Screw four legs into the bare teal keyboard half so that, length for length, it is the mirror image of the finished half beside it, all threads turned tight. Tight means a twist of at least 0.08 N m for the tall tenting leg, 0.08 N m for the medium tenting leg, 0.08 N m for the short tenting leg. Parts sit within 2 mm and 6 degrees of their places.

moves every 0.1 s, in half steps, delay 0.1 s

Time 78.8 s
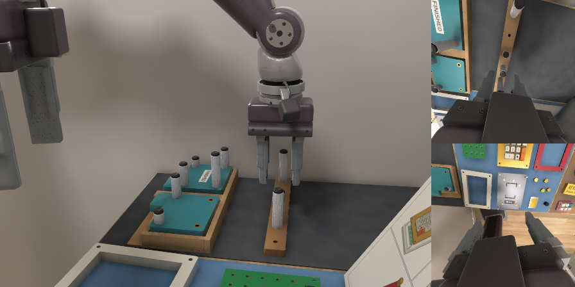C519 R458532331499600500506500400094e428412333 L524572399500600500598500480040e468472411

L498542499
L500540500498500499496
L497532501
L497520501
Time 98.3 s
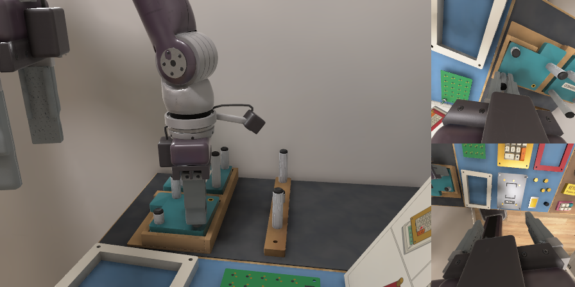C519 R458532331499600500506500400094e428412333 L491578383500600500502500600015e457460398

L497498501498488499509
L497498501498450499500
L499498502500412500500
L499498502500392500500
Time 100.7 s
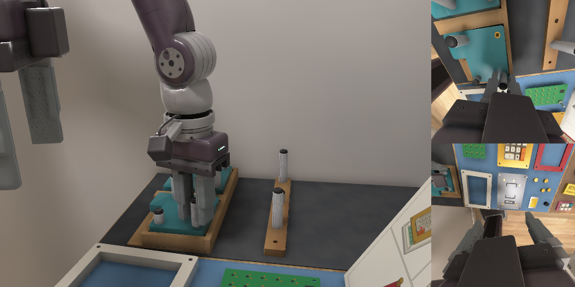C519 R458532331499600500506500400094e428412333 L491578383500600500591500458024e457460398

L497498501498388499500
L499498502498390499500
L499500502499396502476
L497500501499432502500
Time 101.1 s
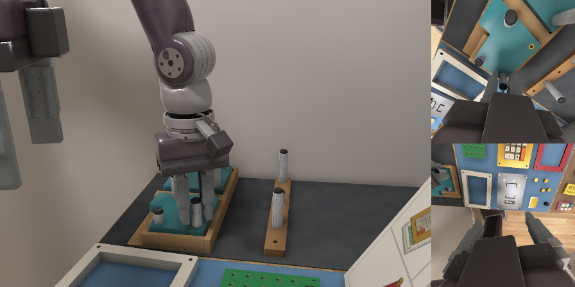C519 R458532331499600500506500400094e428412333 L490578383500600500592500538024e457460398

L497498501500478500500
L497498501501540498500
L497498501501588498500
L497498501501610498500
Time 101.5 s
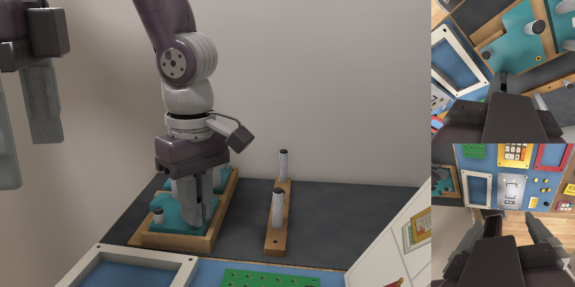C519 R458532331499600500506500400094e428412333 L491578383500600500584500554015e457460398

L497498501500614500500
L497498501500612500500
L497498501501612498500
L497498501501612498500
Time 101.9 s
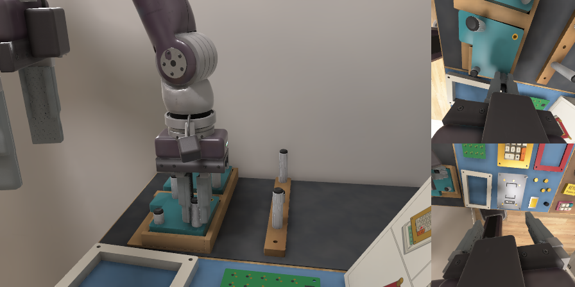C519 R458532331499600500506500400094e428412333 L491578383500600500597500475015e457460399

L497498501500612500500
L497498501500614500500
L497498501501614498500
L497498501501612498500
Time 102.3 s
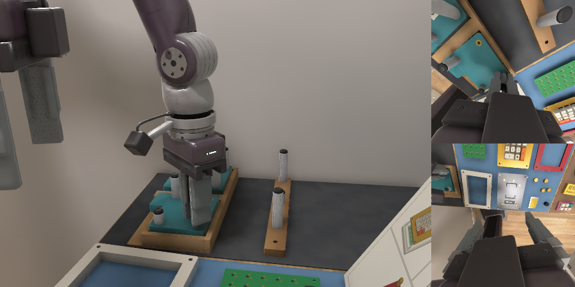C519 R458532331499600500506500400094e428412333 L491578383500600500547500412015e457460399

L497498501501612498500
L497498501500612500500
L496498503500612500500
L496498503501614498500
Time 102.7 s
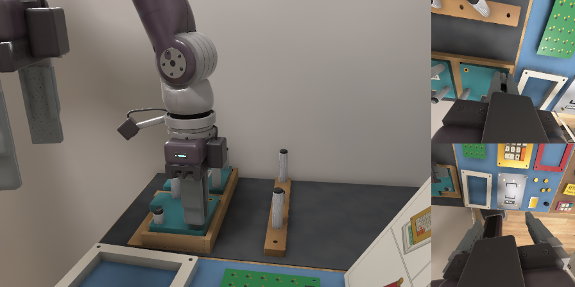C519 R458532331499600500506500400094e428412333 L491578383500600500466500406015e457460399

L496498503501614498500
L497498501501612498500
L497500501503612499500
L497498501501612498500
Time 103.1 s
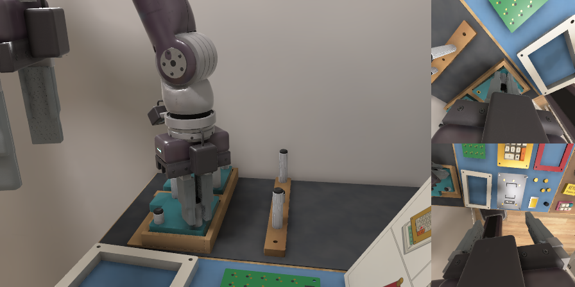C519 R458532331499600500506500400094e428412333 L491578383500600500407500463015e457460399

L496498503500612500500
L496498503501612498500
L496498503501614498500
L497498501501614498500
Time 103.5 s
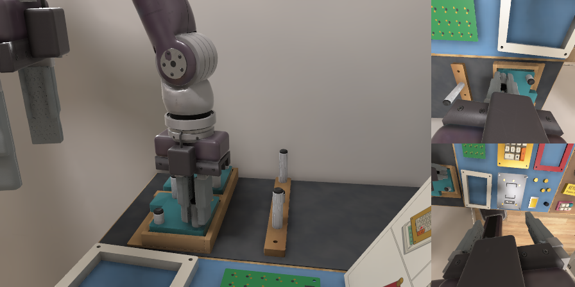C519 R458532331499600500506500400094e428412333 L491578383500600500410500543015e457460398

L499498502500612500500
L499498502500612500500
L499498502501606498500
L497498501501566498500
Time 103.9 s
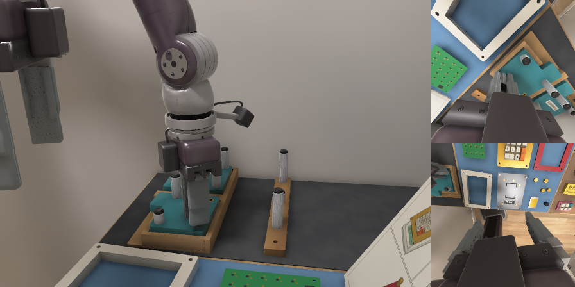C519 R458532331499600500506500400094e428412333 L491578383499600500472500596015e457460398

L497498501501524498500
hold
hold
L499498502500498500510
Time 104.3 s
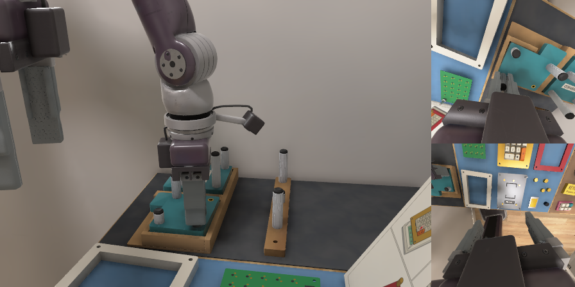C519 R458532331499600500506500400094e428412333 L491578383500600500501500600015e457460398

L499498502500488500509
L499498502498450499500
L497498501498412499500
L497498501500392500500
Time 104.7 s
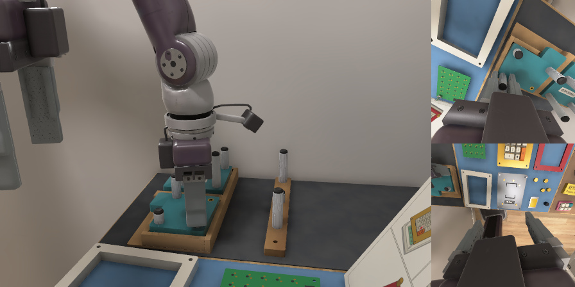C519 R458532331499600500506500400094e428412333 L491578383500600500485500599024e457460399

L499498502500388500500
L499498502500388500500
L497498501500388500500
L497498501498388499500
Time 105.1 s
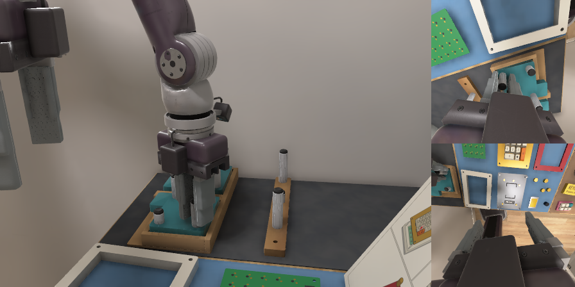C519 R458532331499600500506500400094e428412333 L491578383500600500418500557024e457460398

L499498502498388499500
L499498502500390500500
L497498501500388500500
L497498501498388499500
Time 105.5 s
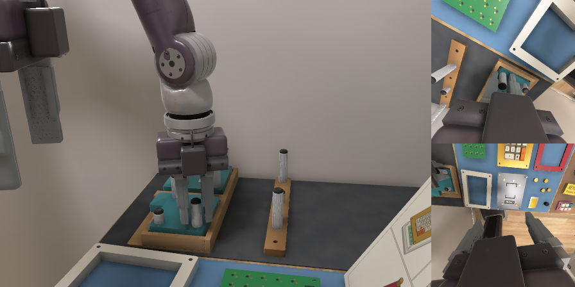C519 R458532331499600500506500400094e428412333 L491578383500600500402500478024e457460398

L499498502498388499500
L499498502497388501500
L497500501497388501500
L497500501500388500500
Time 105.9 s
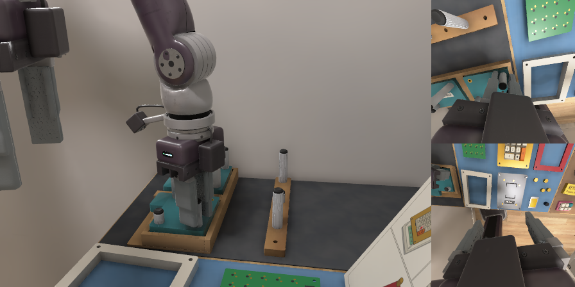C519 R458532331499600500506500400094e428412333 L491578383500600500450500413024e457460398

L497498501500390500500
L499498502498390499500
L499498502498388499500
L499498502498388499500
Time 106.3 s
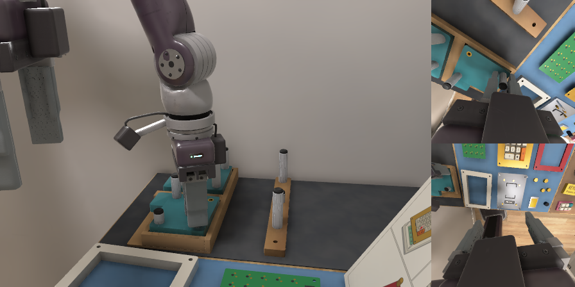C519 R458532331499600500506500400094e428412333 L490578383500600500530500405024e457460398

L497498501498388499500
L497498501497388501500
L497498501497388501500
L499498502500390500500
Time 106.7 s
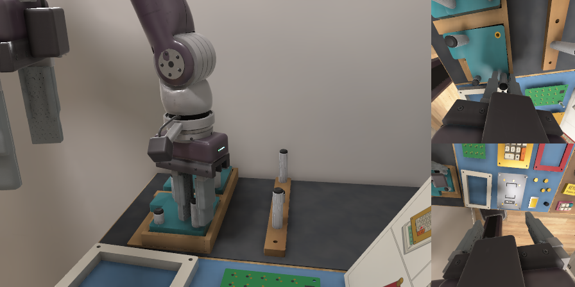C519 R458532331499600500506500400094e428412333 L490578383500600500591500458024e457460398

L499498502500388500500
L497498501498388499500
L497498501498396499476
L497498501500432500500
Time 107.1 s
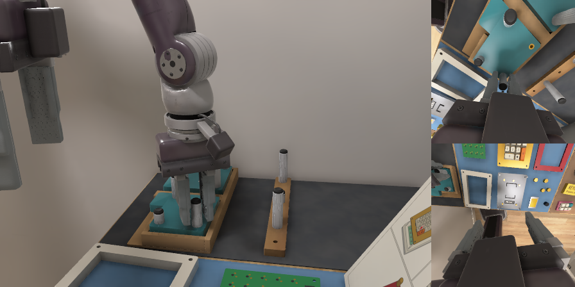C519 R458532331499600500506500400094e428412333 L491578383500600500592500539024e457460399

L499498502500480500500
L497500501500540500500
L497500501501588498500
L497498501503610499500
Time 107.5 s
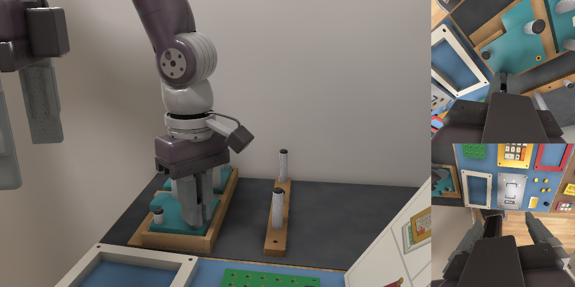C519 R458532331499600500506500400094e428412333 L491578383500600500584500554015e457460399

L497500501503612499500
L497500501500612500500
L497500501500612500500
L497500501503612499500
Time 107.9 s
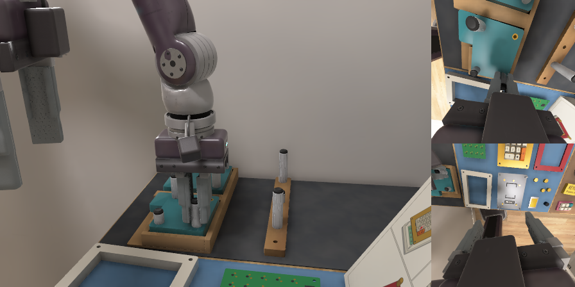C519 R458532331499600500506500400094e428412333 L491578383500600500597500475015e457460399

L497500501501614498500
L497498501501614498500
L497498501501612498500
L497500501501612498500
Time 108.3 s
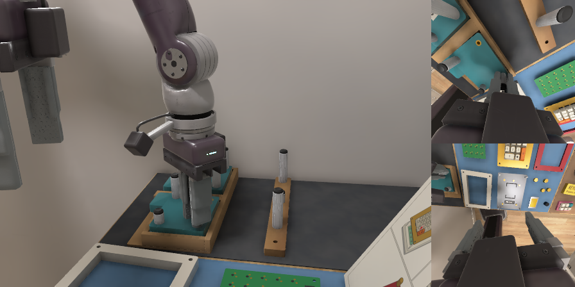C519 R458532331499600500506500400094e428412333 L491578383500600500547500411015e457460399

L497500501501612498500
L496500503501612498500
L496500503503612499500
L496500503503612499500
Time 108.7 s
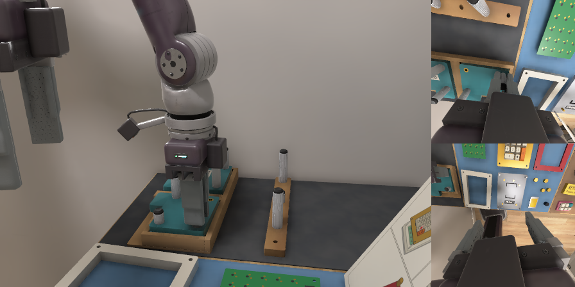C519 R458532331499600500506500400094e428412333 L491578383500600500466500406015e457460399

L496498503502612501500
L496498503502614501500
L496498503501614498500
L496498503501612498500
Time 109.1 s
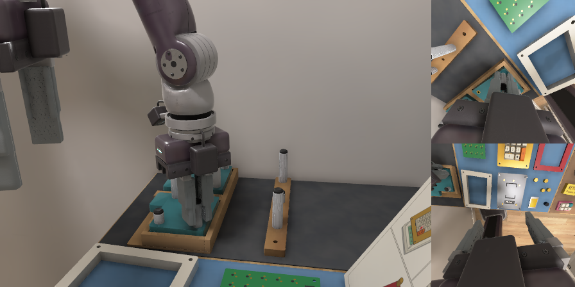C519 R458532331499600500506500400094e428412333 L491578383500600500407500462015e457460399

L497500501503612499500
L497500501503612499500
L496498503501614498500
L496498503500614500500
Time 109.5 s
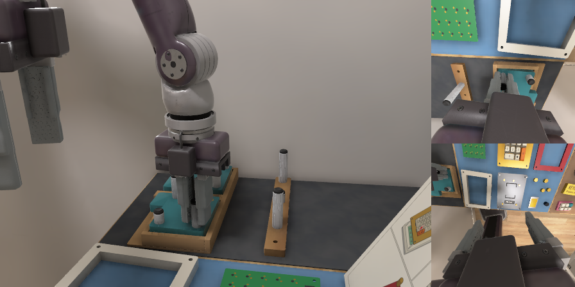C519 R458532331499600500506500400094e428412333 L491578383500600500410500543015e457460398

L497500501500614500500
L499500502501614498500
L499498502501606498500
L499498502500568500500
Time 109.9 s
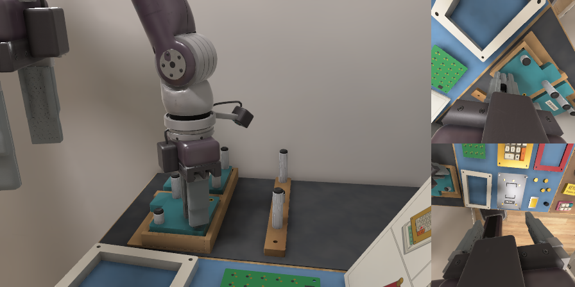C519 R458532331499600500506500400094e428412333 L490578383500600500472500596016e457460398

hold
hold
hold
L499498502500498500510
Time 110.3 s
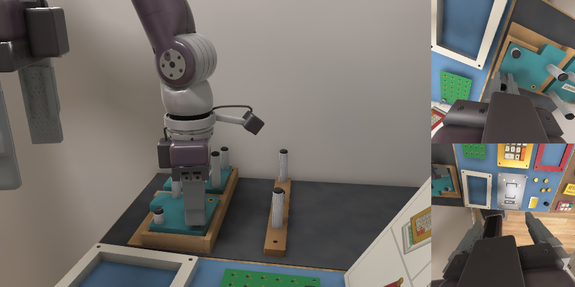C519 R458532331499600500506500400094e428412333 L490578383500600500501500600015e457460398

L499498502500490500509
L497498501500458500500
L497498501498424499500
L497498501498408499500
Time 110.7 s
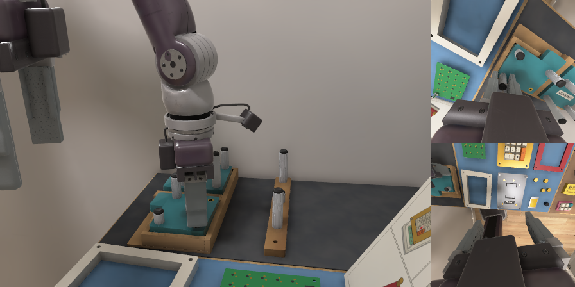C519 R458532331499600500506500400094e428412333 L491578383500600500480500598024e457460398

L499498502500406500500
L499498502500406500500
L497500501500410500476
L497500501500442500500
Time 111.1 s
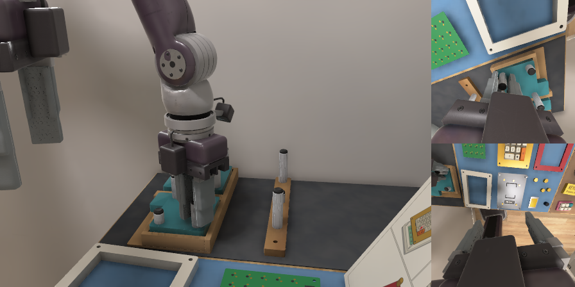C519 R458532331499600500506500400094e428412333 L491578383500600500422500562024e457460398

hold
L497498501500522500500
L497498501500552500500
L499498502500564500500
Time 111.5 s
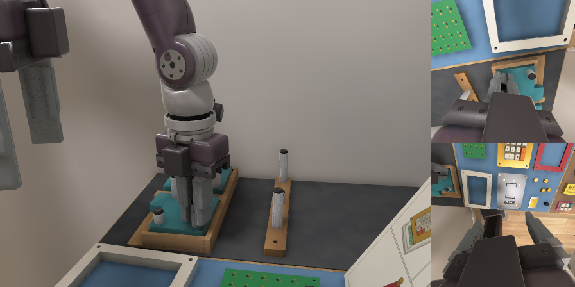C519 R458532331499600500506500400094e428412333 L491578383500600500419500558015e457460398

L498498503500564500500
L497498501498542499500
L497498501
hold
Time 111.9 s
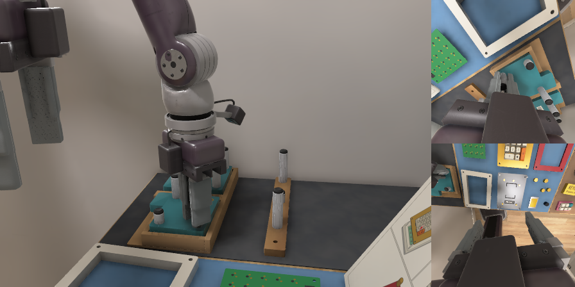C519 R458532331499600500506500400094e428412333 L491578383500600500445500583015e457460398

hold
L497498501501534498500
L497498501501562498500
L497498501500546500500
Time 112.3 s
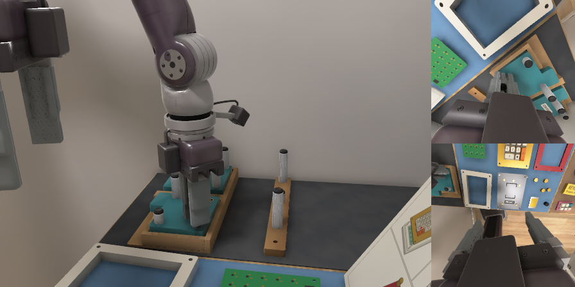C519 R458532331499600500506500400094e428412333 L491578383500600500458500591015e457460398

L499498502500518500500
hold
hold
L499498502500502500512
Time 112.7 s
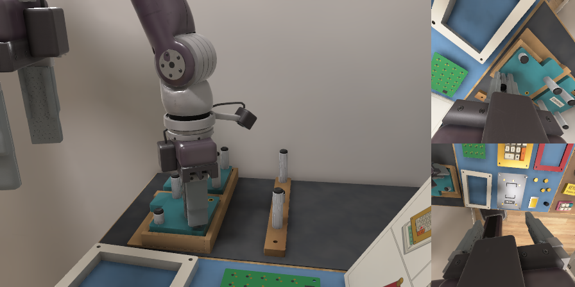C519 R458532331499600500506500400094e428412333 L490578383500600500472500596015e457460398

L499498502500504500500
L499498502500502500500
L497496501500494500500
L497484501498478499500
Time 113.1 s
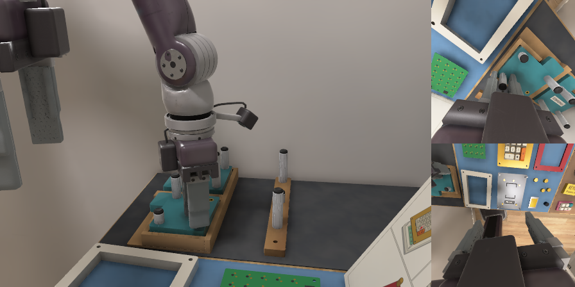C519 R458532331499600500506500400094e428412333 L491578383500600500472500596027e457460398

L497470501498460499500
L498464503500432500500
L498464503500408500503
L503466502500396500500
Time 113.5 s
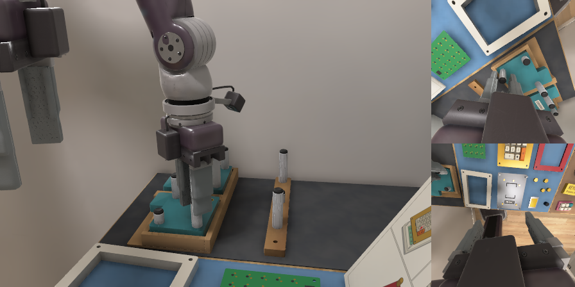C519 R458532331499600500506500400094e428412333 L491572383500600500438500578027e456456399

L508468502500392500503
L516474504499392502500
L522478506497392501500
L526484508500392500500
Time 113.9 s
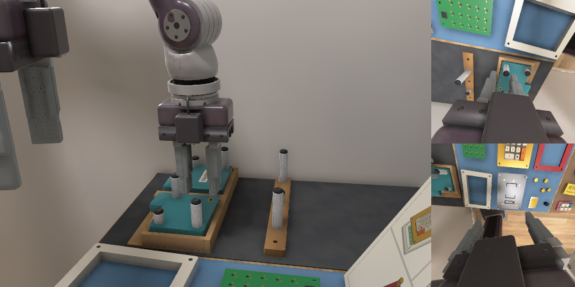C519 R458532331499600500506500400094e428412333 L493566384500600500401500511031e455452400

L528488507500394500504
L528492507500394500500
L528496507498392499500
L530496508498392499500
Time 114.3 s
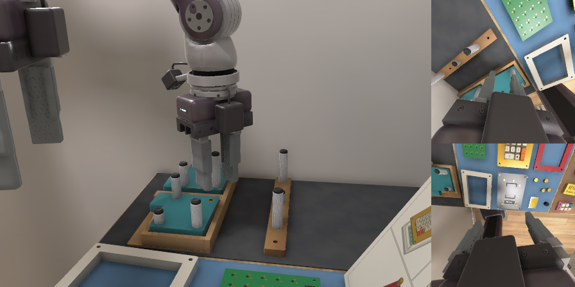C519 R458532331499600500506500400094e428412333 L500564385500600500423500436035e457453402

L530498508498392499504
L530498508498394499500
L528500507500394500500
L530498508500392500500
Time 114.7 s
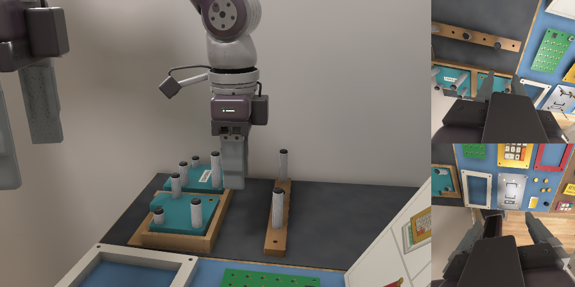C519 R458532331499600500506500400094e428412333 L507564386500600500491500400039e460456403

L530498508498392499500
L531496506499394497500
L529498505498394499500
L530498508498392499500
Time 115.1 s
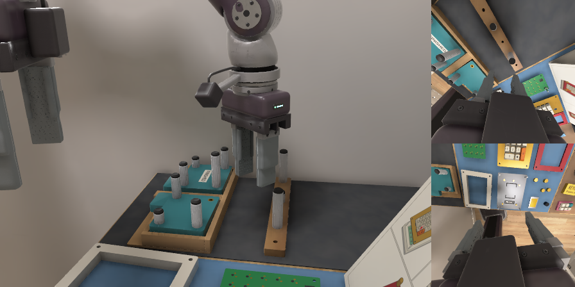C519 R458532331499600500506500400094e428412333 L514564387500600500565500424039e463460404

L530500508498398499500
L528506507501430498500
L527510506501464498500
L516508504498486499500
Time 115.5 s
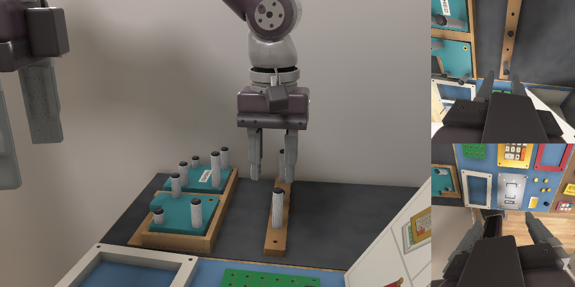C519 R458532331499600500506500400094e428412333 L520565389499600501597501476039e465466405

hold
hold
hold
hold
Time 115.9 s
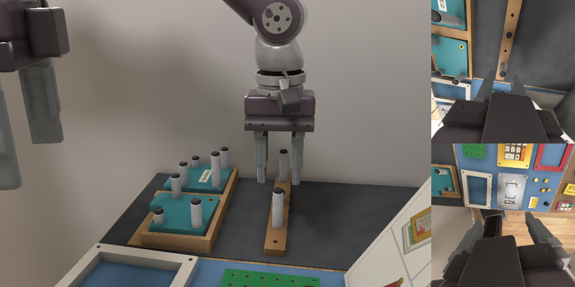C519 R458532331499600500506500400094e428412333 L522566389500600500598500480039e466469406

L497520501
L497542501501500498491
L497552501
L498550499500500500495
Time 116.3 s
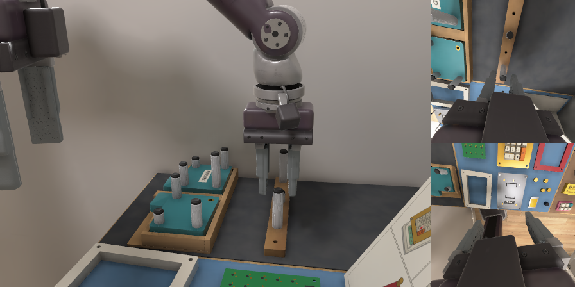C519 R458532331499600500506500400094e428412333 L521572389500600500598500480030e467473406

L497540501
L497526501
L499512502
hold
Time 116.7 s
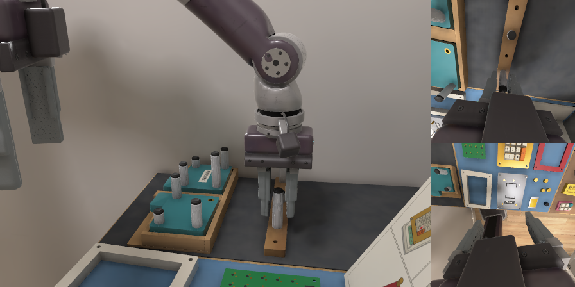C519 R458532331499600500506500400094e428412333 L521580389499600500598501480027e467481405

hold
L497498501500500500473
hold
hold
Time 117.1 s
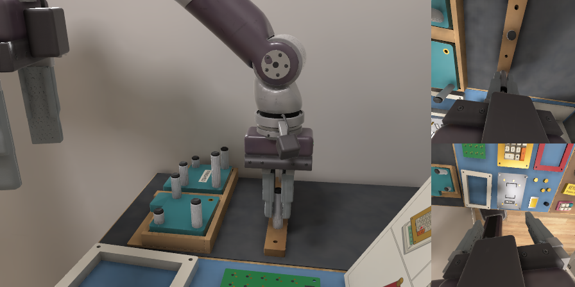C519 R458532331499600500506500400094e428412333 L521580389500600500598500480015e467482406

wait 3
L497474501500492500500
L496448503500482500500
L487434507500474500500
L473438515500466500500
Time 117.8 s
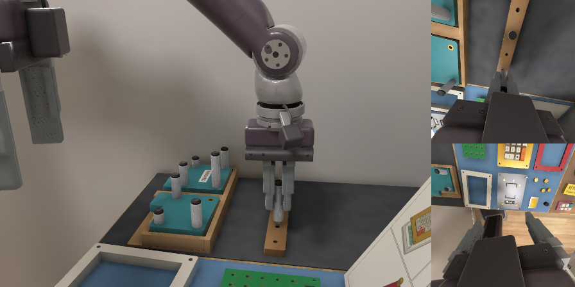C519 R458532331499600500506500400094e428412333 L522575389500600500599500486015e467477406

L458454525500462500500
L445472533500462500500
L436488535499462502500
L435496537499462502500
